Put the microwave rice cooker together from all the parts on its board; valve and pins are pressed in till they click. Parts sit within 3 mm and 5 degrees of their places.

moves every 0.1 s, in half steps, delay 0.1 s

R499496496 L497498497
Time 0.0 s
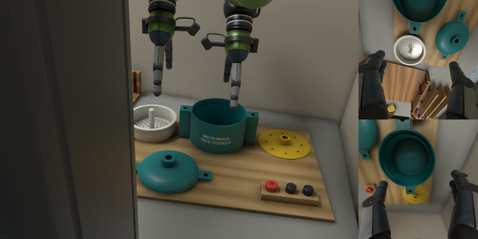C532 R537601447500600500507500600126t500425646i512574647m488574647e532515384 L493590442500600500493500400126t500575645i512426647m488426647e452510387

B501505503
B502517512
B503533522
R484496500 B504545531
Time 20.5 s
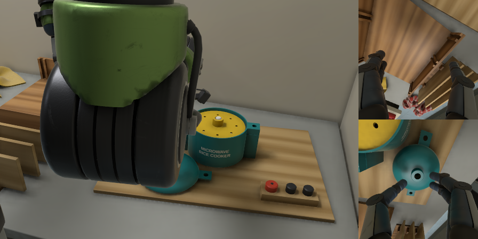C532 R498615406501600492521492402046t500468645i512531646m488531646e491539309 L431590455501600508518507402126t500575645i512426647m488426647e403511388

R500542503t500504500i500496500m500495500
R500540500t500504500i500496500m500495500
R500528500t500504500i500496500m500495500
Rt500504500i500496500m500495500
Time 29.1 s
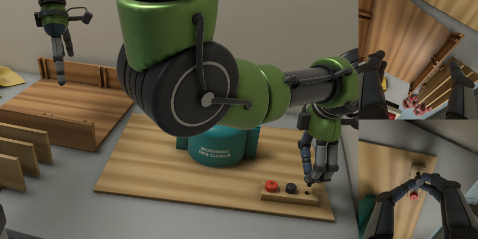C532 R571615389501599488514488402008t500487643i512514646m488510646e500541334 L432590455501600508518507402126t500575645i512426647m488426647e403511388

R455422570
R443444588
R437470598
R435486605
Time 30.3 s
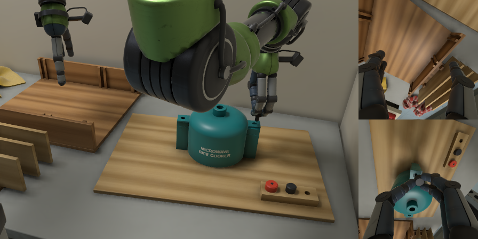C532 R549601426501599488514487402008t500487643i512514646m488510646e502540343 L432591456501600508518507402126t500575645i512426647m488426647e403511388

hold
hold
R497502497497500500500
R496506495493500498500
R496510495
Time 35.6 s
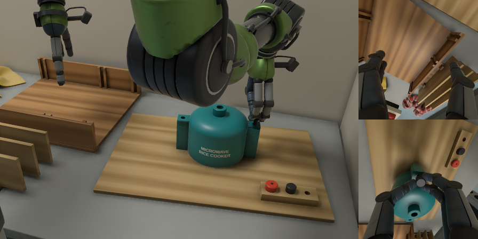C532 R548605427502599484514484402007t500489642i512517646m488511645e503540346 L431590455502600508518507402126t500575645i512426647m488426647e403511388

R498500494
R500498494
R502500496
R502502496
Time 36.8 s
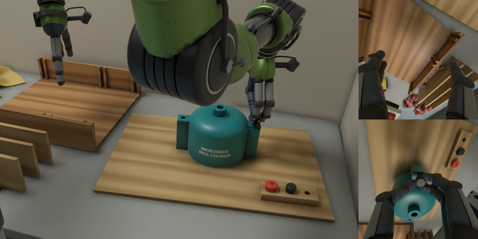C532 R548605427502599484514484402007t500489642i512517646m488511645e504540346 L431590455502600508518507402126t500575645i512426647m488426647e403511388

R500500494
R500498497
R497500500
R497502500
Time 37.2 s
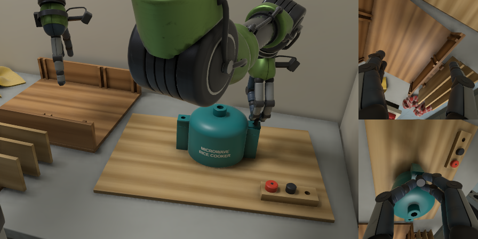C532 R548605427501599484514484402007t500489642i512517646m488511645e504540346 L431590456501600508518507402126t500575645i512426647m488426647e403511388

R497504500
R499510498
R499514498
R497516497
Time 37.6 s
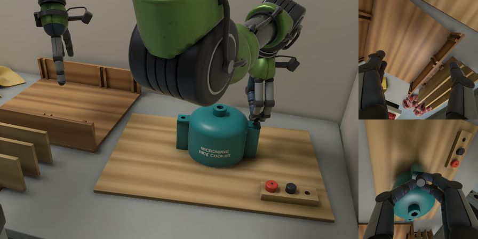C532 R548605427501599484514484402007t500489642i512517646m488511645e504540346 L432590455501600508518507402126t500575645i512426647m488426647e403511388

hold
hold
hold
R497506497
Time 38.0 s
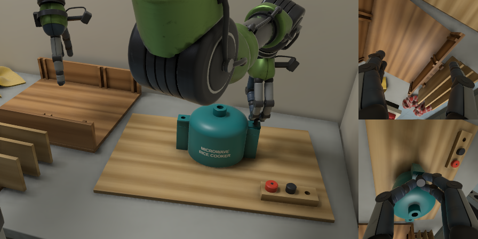C532 R548605427502599484514484402007t500489642i512517646m488511645e504540346 L431590455502600508518507402126t500575645i512426647m488426647e403511388

R499500496
R499498493
R498498491
R497502490
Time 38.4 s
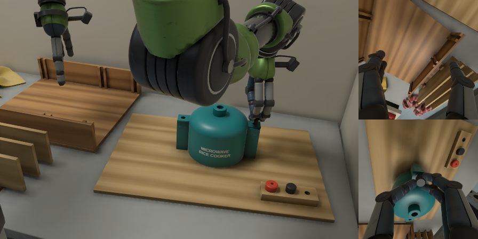C532 R548605427502599484514484402007t500489642i512517646m488511645e504540346 L432590456501600508518507402126t500575645i512426647m488426647e403511388

R498504491
R496510493
R498516494
hold
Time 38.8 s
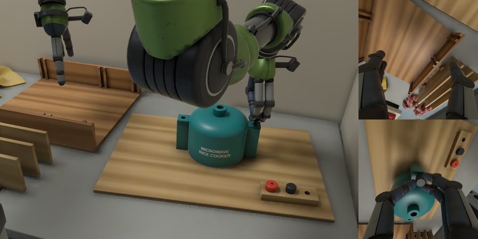C532 R548605427502599484514484402007t500489642i512517646m488511645e503540345 L431590455501600508519507402126t500575645i512426647m488426647e403511388

hold
hold
R498502494
R498490494501500502500
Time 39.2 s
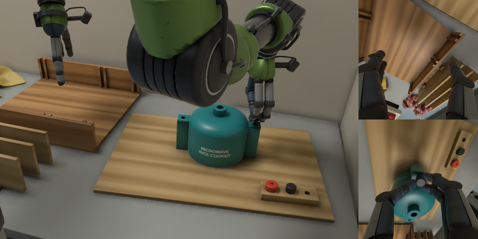C532 R548605427502599485514484402007t500489642i512517646m488511645e503540346 L431590455502600508518507402126t500575645i512426647m488426647e403511388

R499484496505500503500
R500480500511502504500
R498482501515500505500
R498488501515500505500
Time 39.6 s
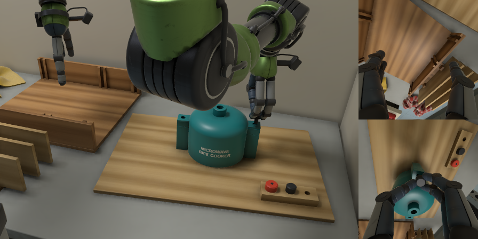C532 R548603427500599489514489402008t500489642i512517646m488511645e503540343 L432590456501600508518507402126t500575645i512426647m488426647e403511388

hold
hold
hold
hold
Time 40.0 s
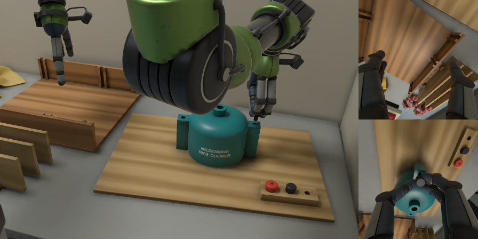C532 R548602427498600493514494401008t500489642i512517646m488511645e502540343 L432590455501600508519507402126t500575645i512426647m488426647e403511388

hold
hold
hold
hold
R496498498
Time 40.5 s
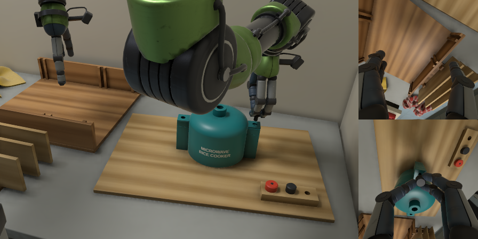C532 R548602427498600493514494401008t500489642i512517646m488511645e502540343 L432590456501600508518507402126t500575645i512426647m488426647e403511388

hold
hold
hold
R496502495
R496504493
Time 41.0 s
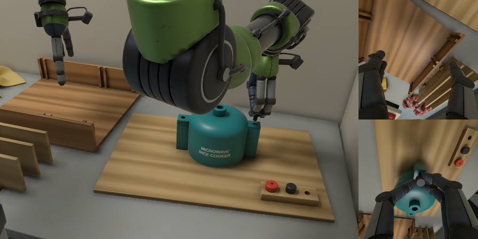C532 R548603427498600493514494401008t500489642i512517646m488511645e502540343 L432590456501600508518507402126t500575645i512426647m488426647e403511388

R496508493
R498510494
R497510497
R499510498502500499500
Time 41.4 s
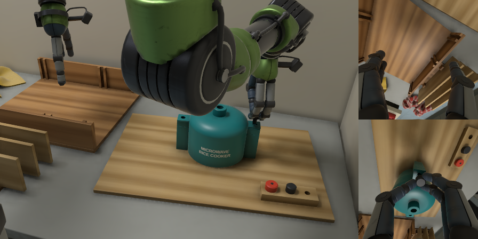C532 R548604427498600493514494401008t500489642i512517646m488511645e502540342 L432590455501600508518507402126t500575645i512426647m488426647e403511388

R499508498
R499506498
R497510497
R497512497
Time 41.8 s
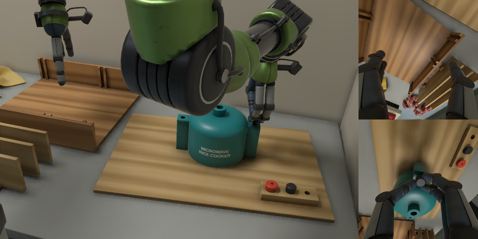C532 R548606427498600494514494401007t500489642i512517646m488511645e502540342 L432590455501600508518507402126t500575645i512426647m488426647e403511388

R497514497
R497512500
R497506500
R497498497
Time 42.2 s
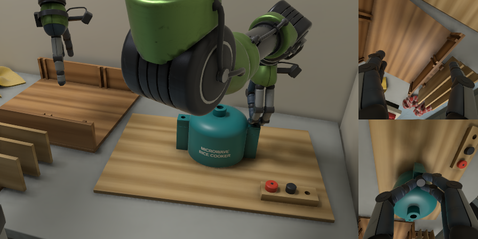C532 R548607427498600494514494401007t500489642i512517646m488511645e502540342 L432590455501600508518507402126t500575645i512426647m488426647e403511388

hold
hold
hold
Rt500511495i500487495m500489495
R497500500t500499500i500499500m500499500
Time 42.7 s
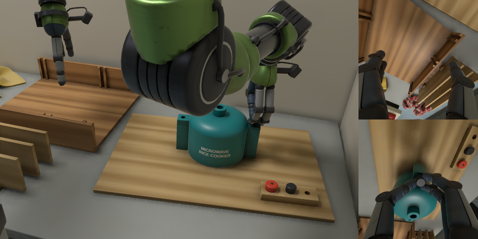C532 R548607427498600494514494401007t500489642i512517646m488511645e502540342 L432590456501600508518507402126t500575645i512426647m488426647e403511388

Rt500499500i500501500m500501500
R499496498t500499500i500501500m500502500
R500488497
R502476496502500499500m500501500
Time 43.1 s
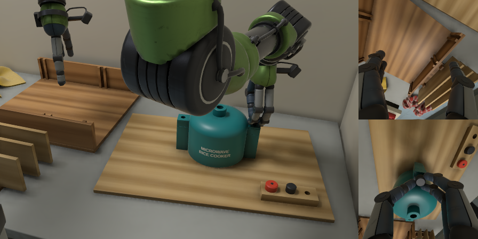C532 R548607427498600494514494401012t500487642i512520647m488512645e502540342 L431590455501600508519507402126t500575645i512426647m488426647e403511388

R502470496502500496500
R500470494502500496500
R499478496m500503500
Rt500497502m500505501
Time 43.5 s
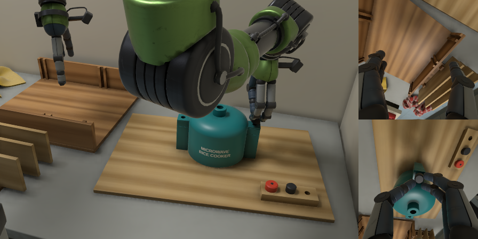C532 R548604426500600494514494401012t500487642i512519647m488513645e501541341 L432590456501600508518507402126t500575645i512426647m488426647e403511388

Rt500495503
Rm500503501
Rt500496501
Rt500498501m500501500
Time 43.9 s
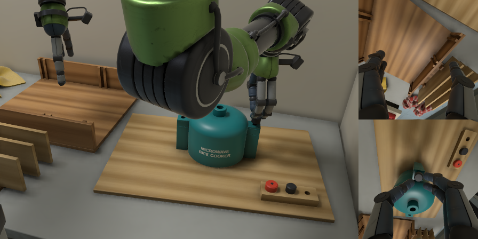C532 R548602426500600495514495401018t500483645i512519646m488517646e501541341 L432590455501600508518507402126t500575645i512426647m488426647e403511388

Rm500501500
Rt500503500i500496500m500496500
Rt500505500i500495500
R499500498t500505500i500495500m500495500
Rt500504500i500495500m500495500
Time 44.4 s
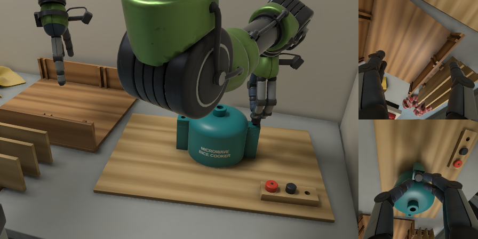C532 R548602426500600495514495401015t500483645i512516647m488516647e501541341 L432590455501600508518507402126t500575645i512426647m488426647e403511388

Rt500501500i500499500m500499500
Rt500508497i500494498m500494498
Rt500502500i500498500m500498500
Rt500506498i500495499m500495499
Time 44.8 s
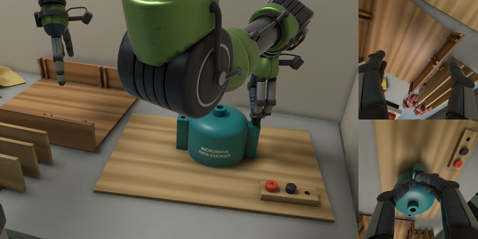C532 R548603426500600494514495401007t500488645i512512646m488511646e501541341 L432590456501600508518507402126t500575645i512426647m488426647e403511388

Rt500499502i500500501m500500501
Rt500504499i500496499m500496499
Rt500497502i500501501m500502501
Rt500498501
Rt500497501
R497500497m500501500
Ri500501500
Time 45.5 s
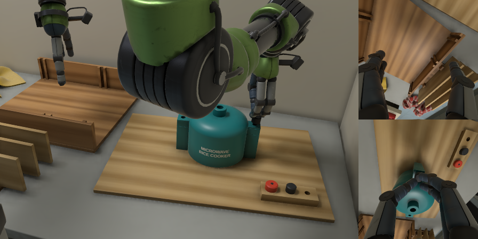C532 R548603426500600495514495401003t500489646i512509647m488510647e501541341 L432590456501600508518507402126t500575645i512426647m488426647e403511388

R497506497
R499510498
R499512498
R497514497
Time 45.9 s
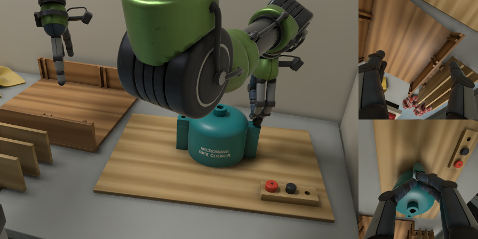C532 R548603426500600495514495401003t500489646i512509646m488510646e501541341 L432590455501600508518507402126t500575645i512426647m488426647e403511388

R497518497
R496522495i500504503
R495522497i500507504
R495522494i500510506
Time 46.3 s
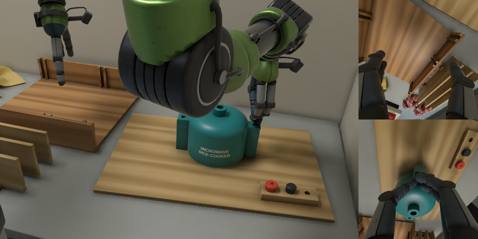C532 R549605427501600495514495401000t500488646i512502642m488510646e501541341 L431590455501600508518507402126t500575645i512426647m488426647e403511388

R495520491i500514507
Ri500518509
Rt500502499i500521509
Ri500523510
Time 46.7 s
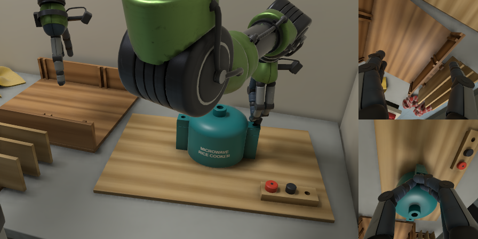C532 R549605427501600496514496401000t500488646i512499641m488511647e502541342 L431590455502600508519507402126t500575645i512426647m488426647e403511388

R495516491i500525511m500499500
Ri500528511
Rt500502499i500530511
Rt500502500i500532512m500498500
R495510488t500492500i500544510m500507500
R495498488t500483500i500554507m500515499
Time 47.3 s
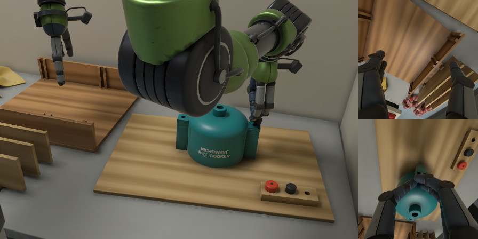C532 R549605428501600496514496401000t500489645i512501642m488512647e502541342 L431590455502600508519507402126t500575645i512426647m488426647e403511388

R494492487t500485500i500558504m500517498
R493496485t500492500i500555501m500510499
R498486486i500521498m500502500
R506458482i500481499
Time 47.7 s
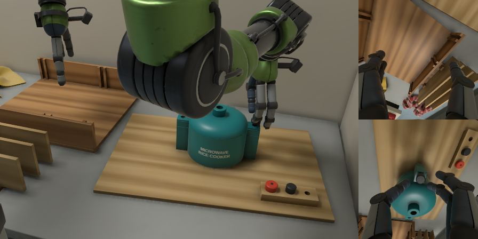C532 R548604426500600495514495401051t500474645i512556648m488527646e501541341 L432591456501600508518507402126t500575645i512426647m488426647e403511388

R513462457499500498500i500470500
R526492425496500498500i500475499
R535530399494500500500
R542554386494500500500i500494499
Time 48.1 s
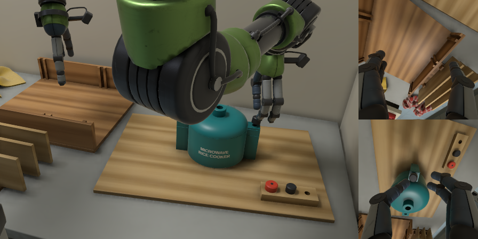C532 R551600421501600494514494401037t500474645i512531647m488525646e500541338 L432590456501600508518507402126t500575645i512426647m488426647e403511388

R542568380493500498500
R541570381493500498500
R537566392493500498500
R530554409494500500500
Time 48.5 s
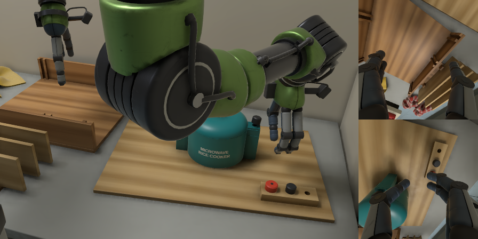C532 R558610402501600491514491401034t500474645i512525646m488525646e496542332 L432590455501600508518507402126t500575645i512426647m488426647e403511388

R521538435
R513520463
R504508483
R500500494499500498500
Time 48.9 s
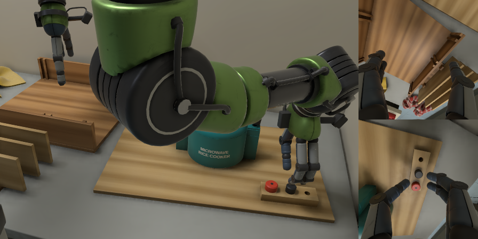C532 R562618390501599489514489402034t500474645i512525646m488525646e495542331 L432590455501600508518507402126t500575645i512426647m488426647e403511388

hold
hold
hold
hold
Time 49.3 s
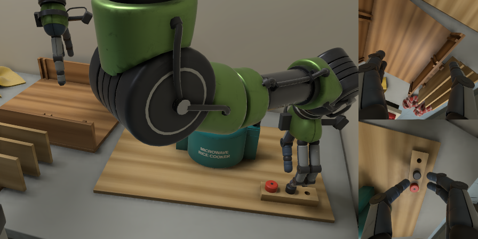C532 R563618389501599488514488402034t500474645i512525646m488525646e495542331 L432590455501600508518507402126t500575645i512426647m488426647e403511388

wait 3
R500514500t500505500i500495500m500496500
R500530500
R498540501t500505500m500496500
R498540501t500505500i500495500m500496500
R497526500t500505500m500496500
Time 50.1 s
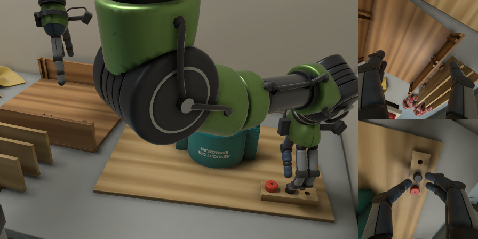C532 R563623390501599488514488402025t500479645i512521646m488521646e496542332 L432590455501600508518507402126t500575645i512426647m488426647e403511388

Rt500505500i500495500m500496500
R499502498t500505500i500495500m500496500
Rt500505500i500495500m500496500
Rt500499500i500499500m500496500
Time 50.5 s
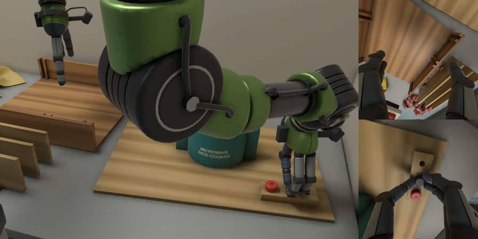C532 R563625390501599488514488402015t500484645i512516647m488517646e497542332 L432590456501600508518507402126t500575645i512426647m488426647e403511388

Rt500505498i500496499m500497499
Rt500516493i500487495m500489496
R499496498t500526486i500480491m500482492
R499476498t500520490i500484493m500485494
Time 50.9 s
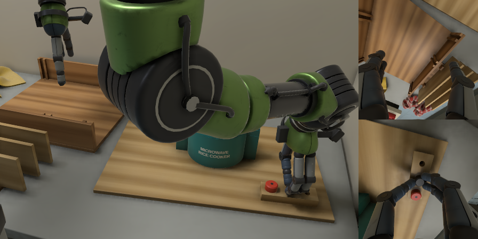C532 R563625390501599488514488402011t500487645i512515647m488515646e497542332 L432590455501600508518507402126t500575645i512426647m488426647e403511388

R497448497i500483493m500485494
R494416500m500484494
R491392502
R479378512t500519491i500481492m500483493
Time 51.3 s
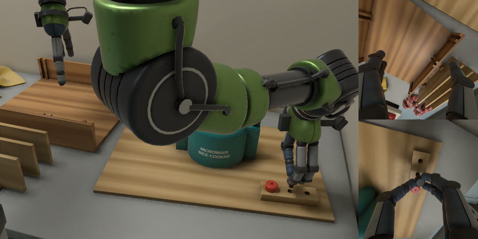C532 R563614390502599488514488402010t500488644i512515647m488515646e494542330 L432590455501600508518507402126t500575645i512426647m488426647e403511388

R465378524t500522489i500479491m500481492
R441392539t500524487i500477489m500479490
R423412555t500526486i500476489m500478490
R407440566
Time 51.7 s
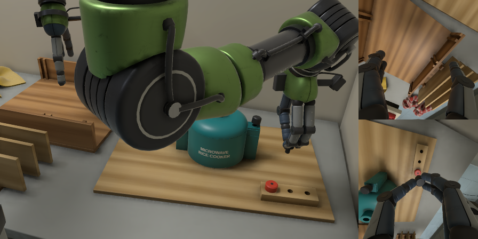C532 R555596396502599488514488402009t500488644i512514646m488515646e491542328 L432590455501600508518507402126t500575645i512426647m488426647e403511388

R397464574t500525486
R391480579
R390490580
R390496580
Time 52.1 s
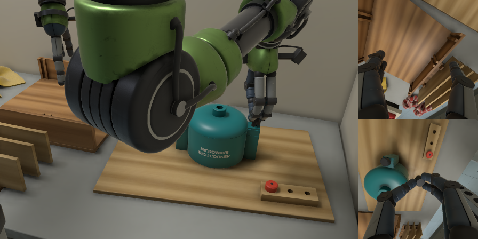C532 R540591407502599487514487402009t500488644i512514646m488515646e491542327 L432590455501600508518507402126t500575645i512426647m488426647e403511388

R390498580
R388500582
R390506580
R399518575
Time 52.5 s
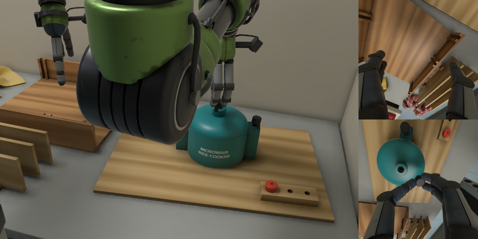C532 R522591421502599487514487402009t500488644i512514646m488515646e493542329 L432590455501600508518507402126t500575645i512426647m488426647e403511388

R411532565
R434546546
R457552526
R478540511
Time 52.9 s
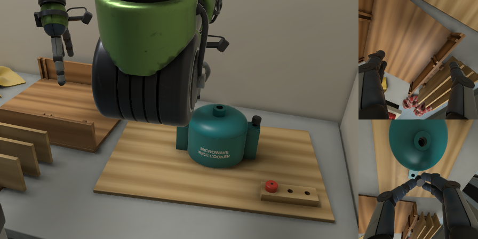C532 R507598432502599487514487402009t500488644i512514646m488515646e494541336 L431591456501600508518507402126t500575645i512426647m488426647e403511388

hold
hold
hold
Rt500525487i500476488
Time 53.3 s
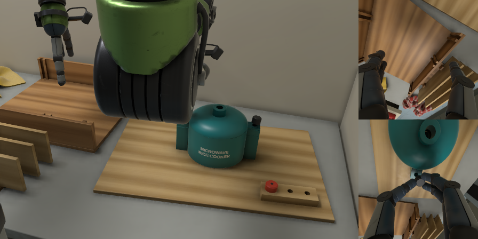C532 R506601432501599488514488402009t500488644i512514646m488515646e494541336 L432590455501600508518507402126t500575645i512426647m488426647e403511388

hold
R498500501497500500500
R500500506494500500500
R499504508493500501500
R500506506
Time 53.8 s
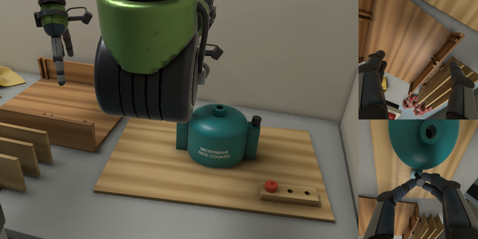C532 R506601433501599487514487402009t500488644i512514646m488515646e494541337 L432590455501600508518507402126t500575645i512426647m488426647e403511388

R500510503497500500500
R499510498
R497512497
R497512497
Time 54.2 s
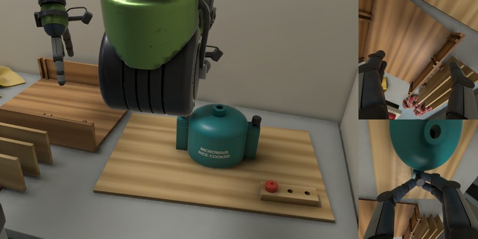C532 R506603434501599484514484402009t500488644i512514646m488515646e495541339 L432590456501600508518507402126t500575645i512426647m488426647e403511388

R499516496
R500520497
R499522498t500524487m500478489
R499526498
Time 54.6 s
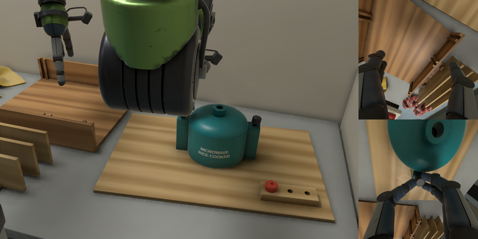C532 R506605434501599484514484402009t500488644i512514646m488515646e495541340 L432590455501600508518507402126t500575645i512426647m488426647e403511388

R499524498
R499528496
R499528496
Rt500526485i500477490m500479491
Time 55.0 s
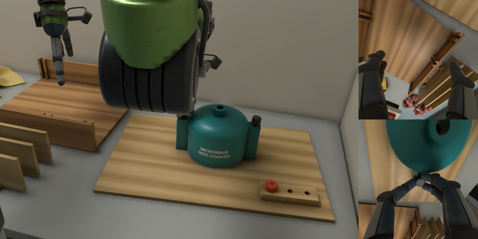C532 R506608434501599485514484402009t500489644i512514646m488515645e495541340 L431590455502600508518508402126t500575645i512426647m488426647e403511388

R499514496
R500500494
R500494494
hold
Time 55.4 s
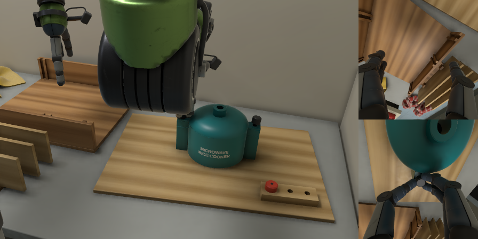C532 R506608434502599484514484402009t500489643i512515646m488515646e495541340 L431590455502600508518507402126t500575645i512426647m488426647e403511388

hold
hold
Rt500523488i500478491m500480492
Rt500519491i500482493m500483493
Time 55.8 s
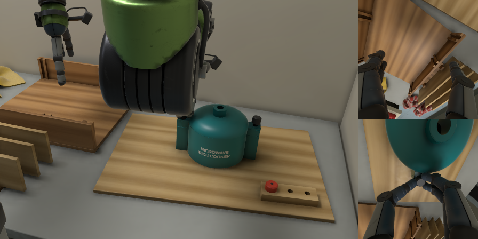C532 R506608434501599484514484402009t500489643i512515646m488515646e495541340 L431591456501600508519507402126t500575645i512426647m488426647e403511388

Rt500521489i500480492m500481492
Rt500518491i500484494m500485494
Rt500506497i500494498m500495498
R499498498t500499500i500501500m500501500
